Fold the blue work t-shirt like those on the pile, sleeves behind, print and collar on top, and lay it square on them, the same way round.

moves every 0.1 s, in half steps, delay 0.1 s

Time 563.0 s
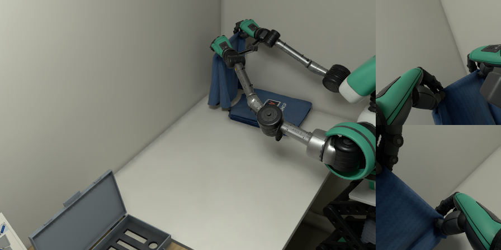C534 R549722764466564569449426543000t511543622i522557625m504560627r487552622l472553609e647740681 L529722729494560579541574447000t520456623i521441627m504445625r488450619l472449609e564737600

R526524484497500496500 L528524483498500498500
R532520483497500496500 L531520481495500497500e481524473
R535516480 L535516480e484520474
R537516480497500496500e535540519 L537516480498500498500
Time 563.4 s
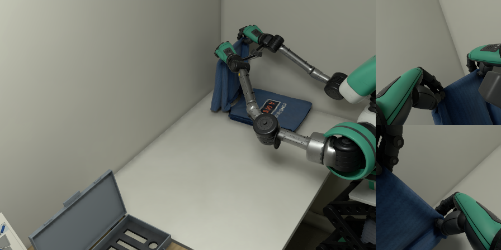C534 R554728761468566568447428544000t511543622i522557625m504560627r487552622l472553609e651751684 L534728726495562578543572446000t520456623i521441627m504445625r488450619l472449609e561743595

R535518480495500497500e540528522 L537516480498500498500
R532522483495500497500 L533520481495500497500
R530522483497500496500 L532522483
R530524483497500496500 L530524483495500497500
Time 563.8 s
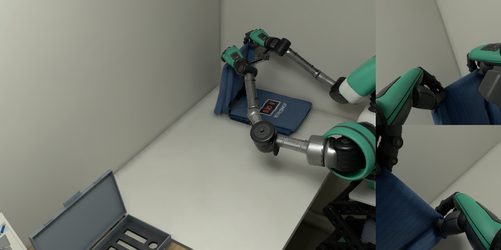C534 R561732757469568567446430546000t511543622i522557625m504560627r487552622l472553609e659759687 L541732722495564577544570444000t520456623i521441627m504445625r488450619l472449609e558748590

R530524483497500496500e520536499 L530524483
R530524485497500496500 L530524483498502498500
R530526485497500496500 L530526483496502499500
R528526483497500496500 L528526483495500497500
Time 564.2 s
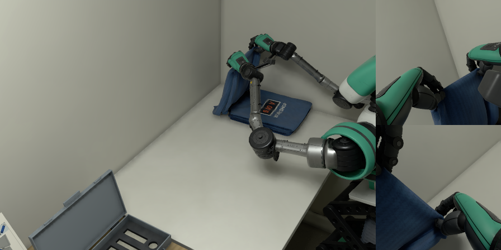C534 R567737753470569566444432547000t511543622i522557625m504560627r487552622l472553609e663766687 L547737718496565576545568443000t520456623i521441627m504445625r488450619l472449609e557753587

R528528485497500496500 L528528485
R528528485497500496500 L528530485498500498500
R526528486 L526528486498502498500
R522526486498500498500 L522524486498502498500
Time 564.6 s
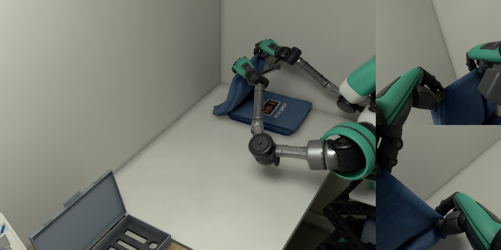C534 R573743750472571564442434548000t511543622i522557625m504560627r487552622l472553609e669772687 L553744715497567574546566441000t520456623i521441627m504445625r488450619l472449609e557758584

R519524489498500498500 L519522489498500498500
R515520492498500498500 L515520492498500498500
R511514494498500498500 L513516492498500498500
R507510495 L507510495e497500494
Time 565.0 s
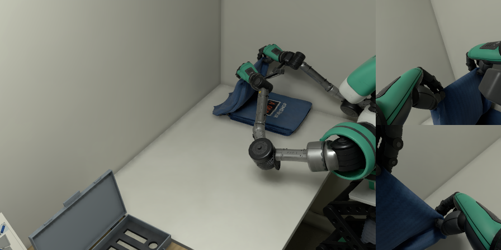C534 R577748748472572564442435549000t511543622i522557625m504560627r487552622l472553609e673776687 L557749713499568573547565440000t520456623i521441627m504445625r488450619l472449609e557761582

R504504497 L504504497
L502500498
R502498500
hold
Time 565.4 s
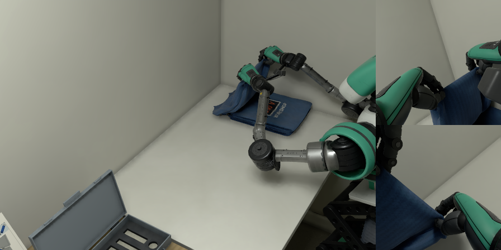C534 R578750747473573563441436549000t511543622i522557625m504560627r487552622l472553609e674778687 L558750712499569573547564440000t520456623i521441627m504445625r488450619l472449609e557761582

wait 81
R500500500 L500498500
R498500502 L500498502 B499501500
R497498507 L499498506 B497502499
R497496509 L497498507 B496503499
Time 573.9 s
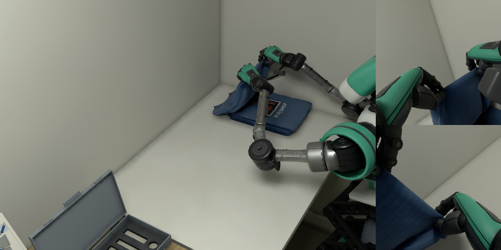C534 R578750747473573563441436549000t511543622i522557625m504560627r487552622l472553609e674777687 L558750712499569573547564440000t520456623i521441627m504445625r488450619l472449609e557761582

R497496509 L497498509 B494504499
R496498513 L496498513 B493505499
R494500515 L494498515 B492505498
R493498517 L493496517 B492506498
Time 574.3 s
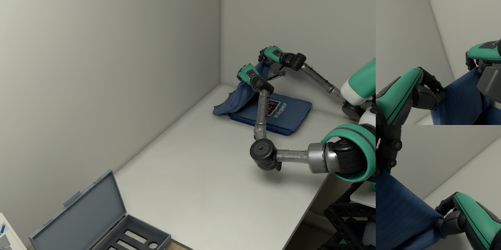C534 R578750747473573563441436549000t511543622i522557625m504560627r487552622l472553609e674776684 L558750712499569573547564440000t520456623i521441627m504445625r488450619l472449609e558761581

R491498522 L493500519500498500500 B490507498
R492498524500498500500 L493500521 B489508498
R492496524 L491496522 B488508498
R492498526 L492494524 B488509498
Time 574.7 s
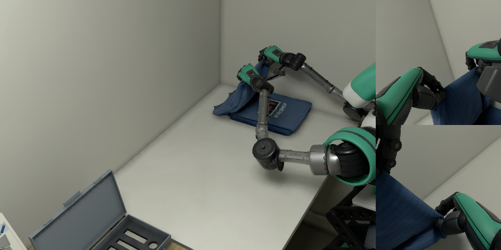C534 R578750747473573563441436549000t511543622i522557625m504560627r487552622l472553609e674774680 L558750712499569572547564440000t520456623i521441627m504445625r488450619l472449609e561760581

R490498528 L490498526500498500500 B487509498
R488498528 L490500526 B486510498
R488498528502498500500 L488498528 B486510497
R490496528 L490496528502498500500 B486510497
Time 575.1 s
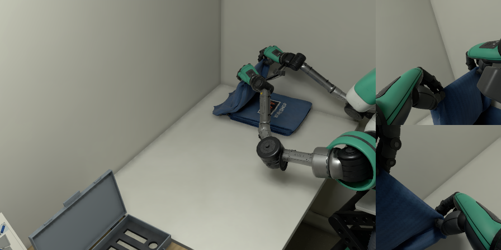C534 R578750747473573563441436550000t511543622i522557625m504560627r487552622l472553609e673771674 L558750712499569572547564439000t520456623i521441627m504445625r488450619l472449609e564758580

R488498528 L490498528 B486510497
R489500530 L490500528 B486510498
R488498528 L490498526 B486510497
R490496528500498500500 L488498526500498500500 B486510497
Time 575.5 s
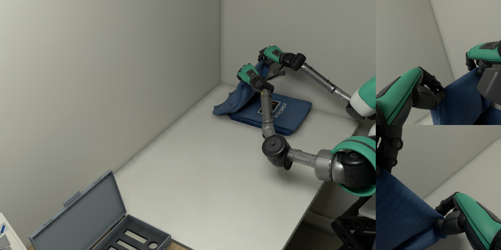C534 R578750747473573563441436549000t511543622i522557625m504560627r487552622l472553609e672767668 L558750712499569573547564440000t520456623i521441627m504445625r488450619l472449609e569755579

R490498528 L490498526 B487510497
R490498526 L492498526 B487509498
R490498524 L492500524 B488508498
R492500524 L491498522500498500500 B489508498
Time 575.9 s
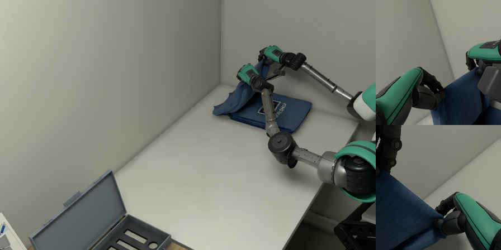C534 R578750747473573563441436549000t511543622i522557625m504560627r487552622l472553609e671762661 L558750712499569572547564439000t520456623i521441627m504445625r488450619l472449609e574751579

R493498521 L493496519 B490507498
R493498517 L493500519 B491506499
R494498515 L494500515 B492506499
R496498515500498502500 L496498513 B493505499
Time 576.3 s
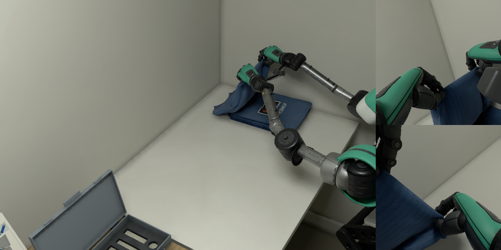C534 R578750746473573563441436549000t511543622i522557625m504560627r487552622l472553609e669757656 L557750711499569572547564440000t520456623i521441627m504445625r488450619l472449609e580748578

R496500511 L496498511 B494504498
R497496509 L497498509 B496503499
R499498506 L501500506 B497502499
R499500504 L496498503
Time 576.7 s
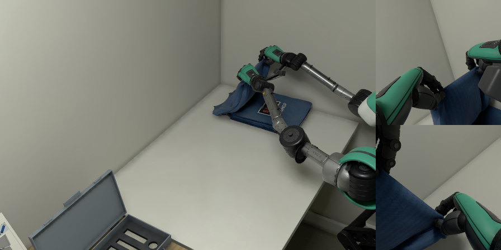C534 R578750747472573563441435549000t511543622i522557625m504560627r487552622l472553609e668754653 L558750711499569572547564439000t520456623i521441627m504445625r488450619l472449609e584745579

hold
hold
hold
hold
hold
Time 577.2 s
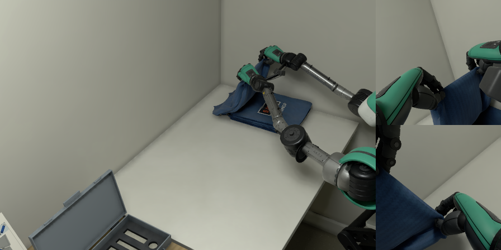C534 R578750747472573563441436549000t511543622i522557625m504560627r487552622l472553609e668753653 L558750712499569572547564439000t520456623i521441627m504445625r488450619l472449609e585744579

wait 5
R506502497 L506500497
R511506492 L511504494
R519512489500500498500 L519510491500500498500e479514485
R524514488 L524516488e477516481
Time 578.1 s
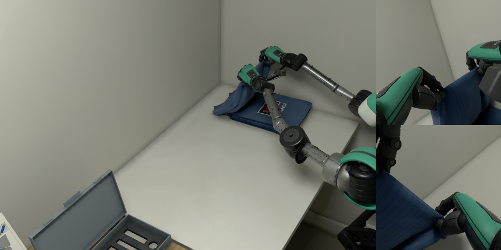C534 R579751746473573563441436549000t511543622i522557625m504560627r487552622l472553609e669755653 L559751711499569572547564439000t520456623i521441627m504445625r488450619l472449609e584746578

R530518485497500496500 L530520483498500498500
R532520483 L534522483498500498500
R534524483498500498500 L534522483498500498500
R534524485497500496500 L534522483497500496500
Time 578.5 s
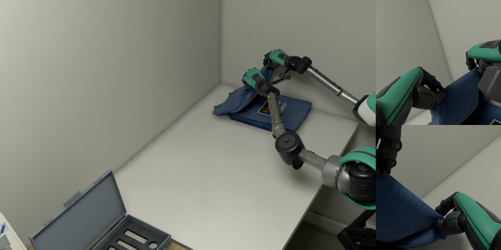C534 R585754743474574562440437550000t511543622i522557625m504560627r487552622l472553609e676763654 L564755708499570572548563439000t520456623i521441627m504445625r488450619l472449609e579750574

R532524485497500496500 L532524483495502497500
R532524485497500496500 L532526483
R532526483 L532524483498500498500
R532526483497500496500 L532524483498500498500
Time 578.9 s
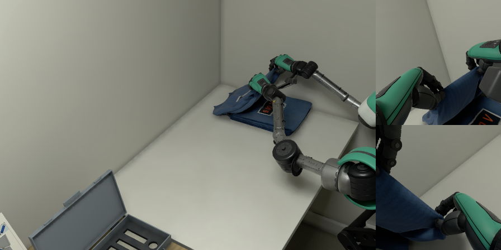C534 R591760740475575561439439551000t511543622i522557625m504560627r487552622l472553609e683770654 L571760705501571570549561437000t520456623i521441627m504445625r488450619l472449609e577756571

R532526483 L532526483495500497500
R530526483497500496500 L532526485
R532528485495500497500 L532526485495500497500
R530526485495500497500 L530526483
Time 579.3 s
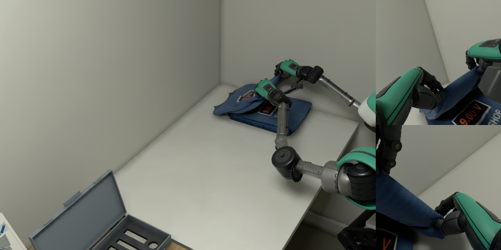C534 R598765736477577560438441551000t511543622i522557625m504560627r487552622l472553609e690776653 L578765701502573569550559436000t520456623i521441627m504445625r488450619l472449609e577762569

R530526485497500496500 L530528483495502497500
R530528483497500496500 L528530483e496516488
R530530483497500496500 L530528483497500496500
R528530483495500497500 L530528483495500497500
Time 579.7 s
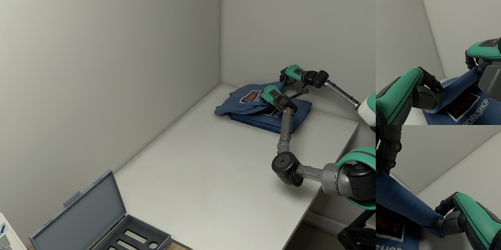C534 R604771733479578558436443553000t511543622i522557625m504560627r487552622l472553609e697780652 L584771698504574567551556435000t520456623i521441627m504445625r488450619l472449609e577766567

R526526486 L526526486
R522522488497502496500 L522524486498500498500
R517518489 L517520489498500498500
R513514494 L511512492
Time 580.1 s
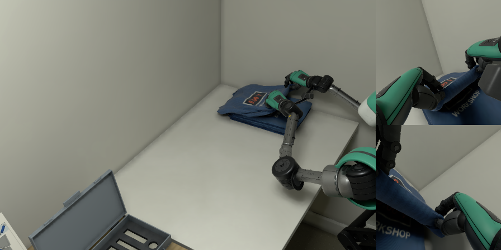C534 R609777730480580557436446554000t511543623i522557625m504560627r487552622l472553609e702784650 L589777695505576565552554434000t520456623i521441627m504445625r488450619l472449609e577770565

R508506497500500498500
L504502497
hold
hold
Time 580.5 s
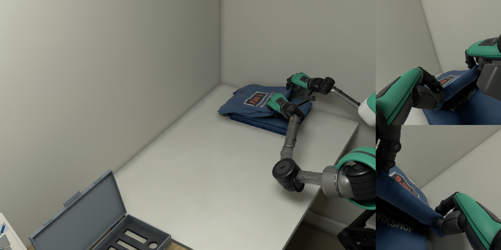C534 R611779729481580556435447554000t511543623i522557625m504560627r487552622l472553609e704785649 L591779694505576565552553433000t520456623i521441627m504445625r488450619l472449609e578771564

L500498500
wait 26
R506502497498500500500 L506502497
R509506494 L509506494498500498500
R515512492 L517512491
R519514491498498498500 L521514491498500498500
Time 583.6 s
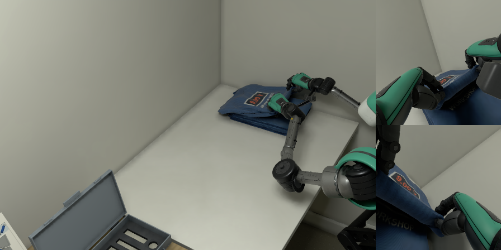C534 R612780729481581556435447555000t511543623i522557625m504560627r487552622l472553609e705785649 L591780693505576564552553433000t520456623i521441627m504445625r488450619l472449609e578772564

R523518490 L523518490
R523518490498500498500 L520518489498500498500
R520520489497500496500 L520520489
R520516489 L520518489498500498500e501506496
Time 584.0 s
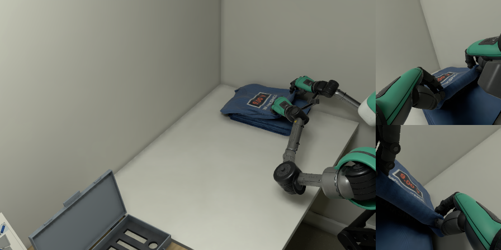C534 R616784727482582555434449555000t511543623i522557625m504560627r487552622l472553609e710787648 L596783691506577563553551432000t520456623i521441627m504445625r488450619l472449609e579774563

R520518489497500496500 L520520489497500496500
R520518489 L520518489495500497500
R520520489497500496500 L520520489
R520520489497500496500 L520518489498500498500
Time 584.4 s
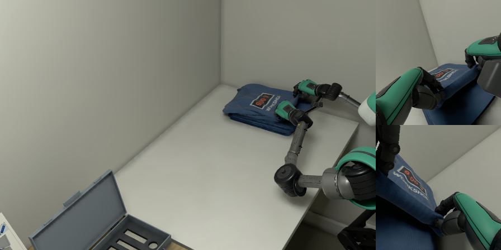C534 R620787724483583553433451556000t511543623i522557625m504560627r487552622l472553609e714788646 L600788689507578562554549431000t520456623i521441627m504445625r488450619l472449609e580776562

R517514491497500496500 L517516491497500496500
R511512494 L511510494
R506504497 L506504497
R502502498
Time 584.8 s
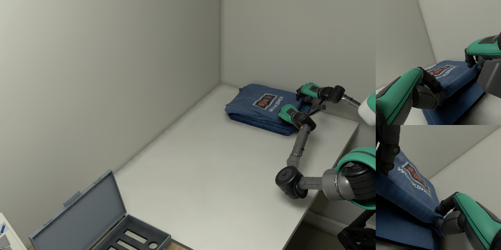C534 R623791722485584552432453556000t511543623i522557625m504560626r487552622l472553609e718788645 L603791687509579560555547431000t520456623i521441627m504445625r488450619l472449609e581778562

hold
hold
hold
hold
R502500500
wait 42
R502498500 L502498498
R506498497500502500500 L505498495
